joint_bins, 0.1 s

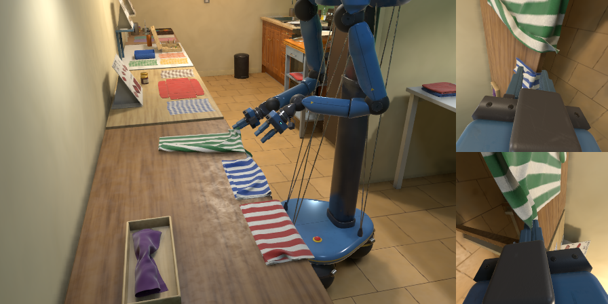R joints -20 -24 101 -48 -24 -35, 452 -153 824, 88 0 -47, 47 0 88, 5. L joints -30 -30 122 -29 -50 -50, 400 129 883, 76 0 -64, -64 0 -76, 36. Torso joints 720. Base. Camera 846 1639 1540, -18 -89 -42, -98 20 -2

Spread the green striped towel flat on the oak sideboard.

128 128 128 128 128 128 0 128 128 128 128 128 128 97 128 128 128 128
